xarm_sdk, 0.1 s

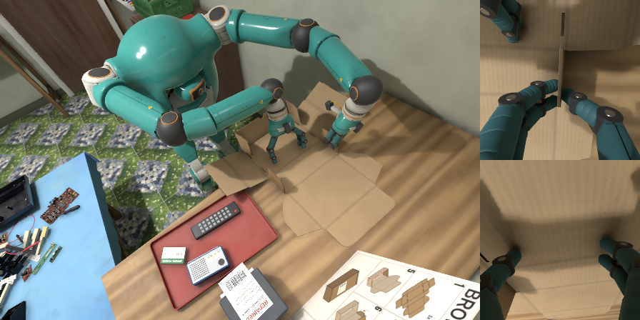R 527 140 841, 32 -1 -95, 14 99 3, 99, tips 0 -58 146, 12 57 147, -12 57 146. L 622 262 876, -18 0 -98, 4 100 -1, 0, tips 0 9 147, 12 -8 147, -12 -8 148. Base. Camera 883 -214 1523, -53 25 -81, 60 78 -16
right.set_servo_cartesian([526.8, 139.7, 841.2, 178.1, 18.3, 171.5])
right.set_gripper_position(665)
right.move_thumb(0.0, -58.5, 146.0)
right.move_index(11.5, 57.2, 146.5)
right.move_middle(-11.5, 57.4, 146.5)
left.set_servo_cartesian([622.4, 262.5, 875.9, -179.5, -10.1, 177.7])
left.set_gripper_position(0)
left.move_thumb(0.0, 9.2, 146.5)
left.move_index(11.5, -8.1, 147.3)
left.move_middle(-11.5, -7.6, 147.7)
base.move(0.0, 0.0, 0.0)

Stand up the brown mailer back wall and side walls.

right.set_servo_cartesian([526.7, 138.7, 829.9, 178.0, 17.8, 171.4])
right.set_gripper_position(563)
right.move_thumb(0.0, -54.2, 147.1)
right.move_index(11.5, 51.7, 147.6)
right.move_middle(-11.5, 57.8, 146.4)
left.set_servo_cartesian([617.9, 262.9, 879.9, -179.5, -10.2, 177.7])
left.move_thumb(0.0, -7.8, 137.5)
left.move_index(11.5, 2.9, 141.3)
left.move_middle(-11.5, 4.4, 141.7)
base.move(-0.2, -0.1, 0.0)
